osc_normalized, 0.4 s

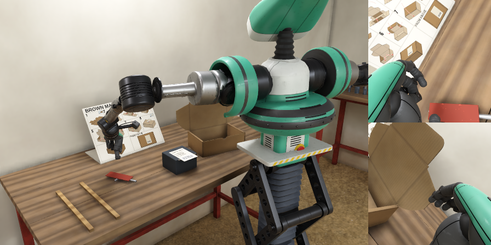R 494 -256 1047, 33 27 -90, 70 57 43, 86, tips 15 -4 124, 21 98 125, 4 97 125, -13 98 122, -28 99 105. L 403 504 956, -1 0 -100, -94 34 1, 31, tips 16 -15 108, 16 -79 109, 7 -44 74, -10 -41 64, -22 -39 59. Base. Camera -859 766 1559, 86 -39 -34, -42 -91 -3

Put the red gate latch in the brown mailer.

[0.000, 0.000, 0.000, 0.000, 0.000, 0.000, -0.80, 0.000, 0.000, 0.000, 0.000, 0.000, 0.000, 0.000, 0.000, 0.000, 0.000, 0.000, 0.000, 0.000, 0.000, 0.000, -0.023, 0.015, -0.073, 0.000, -0.001, -0.402, 0.35, 0.000, 0.000, 0.000, 0.000, 0.000, 0.000, 0.000, 0.000, 0.000, 0.000, 0.000, 0.000, 0.006, 0.000, 0.007, 0.000, 0.000, 0.000]
